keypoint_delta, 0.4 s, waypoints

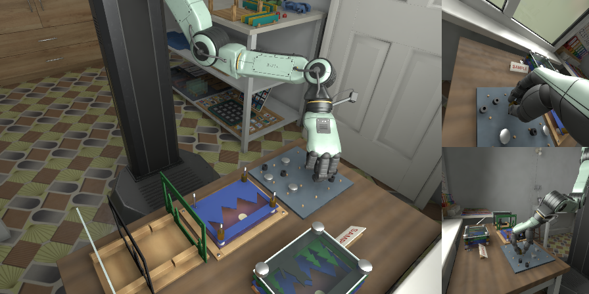R 272 541 589, 0 100 0, -5 0 -100, 4, tips 19 44 148, 31 67 150, 8 68 150, -13 51 68. Base. Camera 1304, 0 61 79, 100 -1 0

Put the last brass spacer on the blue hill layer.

R442476482493501494505501504t502512497i498493498m499495498r500500500 B501500500
